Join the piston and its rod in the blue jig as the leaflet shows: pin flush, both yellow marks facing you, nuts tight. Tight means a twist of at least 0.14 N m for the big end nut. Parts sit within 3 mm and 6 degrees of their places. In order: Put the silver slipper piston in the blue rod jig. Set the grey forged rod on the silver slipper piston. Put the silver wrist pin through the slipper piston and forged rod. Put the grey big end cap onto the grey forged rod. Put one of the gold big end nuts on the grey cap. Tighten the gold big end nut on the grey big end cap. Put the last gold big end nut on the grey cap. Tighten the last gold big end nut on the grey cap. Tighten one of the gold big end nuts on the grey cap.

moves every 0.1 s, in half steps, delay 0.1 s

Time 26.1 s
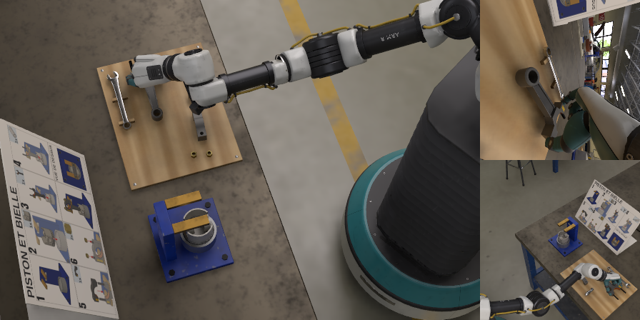C564 R452928517482577562404500472047t516504624i515589625m506544564r490541557l478541552e562897510

R519410456m500501499r500502499l500501499
R519416451
R517414452
R519414451500498500500
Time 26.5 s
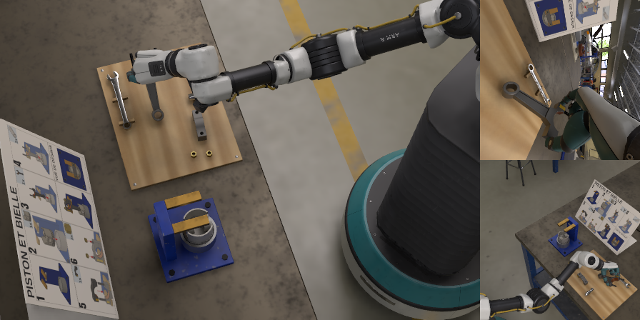C564 R455911507482576562404500471048t516504624i516589625m506545563r490543556l478542551e560894505

R526418446501492502500
R537432436501480504500
R550450421502464506500
R559468411502452506500
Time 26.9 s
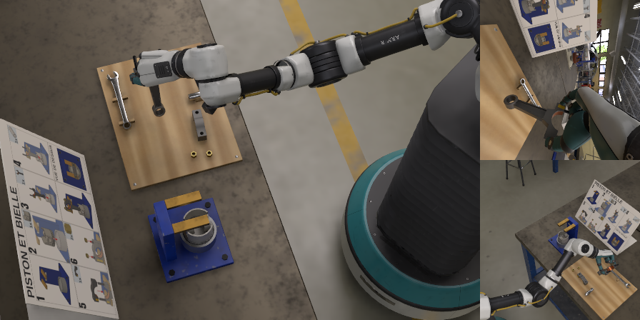C564 R460896495474575560408498462048t516504624i516589625m506546562r490543556l478542550e561896501

R560476409504448505500
R560478409505448507500
R562478408503446507500
R562478408503446507500
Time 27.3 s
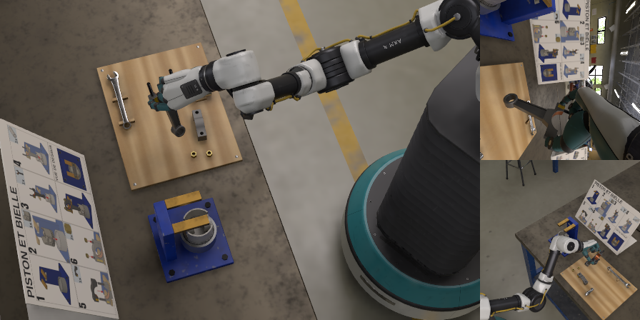C564 R473892472447571546432496427048t517504624i516589625m506546562r490543556l478542550e567904503

R560478409503446507500
R559478407502444506500
R558478410502444506500
R558478410503446507500
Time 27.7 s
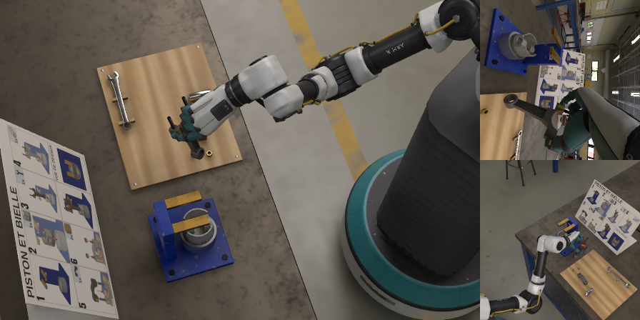C564 R484888453429567523465496406048t517504624i516589625m506546562r490543556l478542550e570908499

R558478410503446507500
R558478408503444507500t499531496
R557478410503444507500
R553480412503448507500
